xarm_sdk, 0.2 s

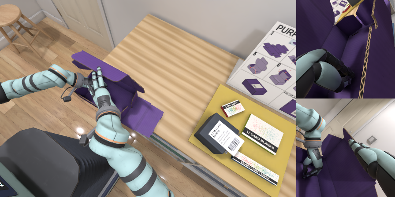R 405 -69 986, 28 33 -90, 57 70 43, 29, tips 47 88 62, 24 124 77, 4 135 77. L 449 49 814, 11 -10 -99, -72 68 -15, 0, tips 10 -37 100, 19 -40 105, 2 -42 104. Base. Camera 328 -293 1440, 32 20 -93, 56 -83 1
right.set_servo_cartesian([405.2, -68.8, 985.7, 154.4, 0.4, 140.8])
right.set_gripper_position(307)
right.move_thumb(46.7, 87.5, 62.1)
right.move_index(23.9, 123.8, 76.9)
right.move_middle(4.4, 134.7, 77.2)
left.set_servo_cartesian([448.8, 48.9, 813.6, -171.3, 0.1, -133.6])
left.set_gripper_position(0)
left.move_thumb(10.2, -37.4, 100.5)
left.move_index(19.3, -40.2, 105.0)
left.move_middle(2.0, -42.0, 104.2)
base.move(0.0, 0.0, 0.0)

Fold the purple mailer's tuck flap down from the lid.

right.set_servo_cartesian([410.1, -72.4, 953.3, 162.9, 0.0, 140.8])
right.set_gripper_position(117)
right.move_thumb(46.8, 87.8, 62.3)
right.move_index(21.9, 118.9, 82.9)
right.move_middle(3.4, 123.7, 91.3)
left.set_servo_cartesian([449.6, 50.4, 805.2, -172.0, -0.4, -133.6])
left.move_thumb(9.6, -37.4, 101.0)
left.move_index(19.1, -39.4, 104.7)
left.move_middle(1.7, -42.7, 106.2)
base.move(0.2, 0.1, 0.0)
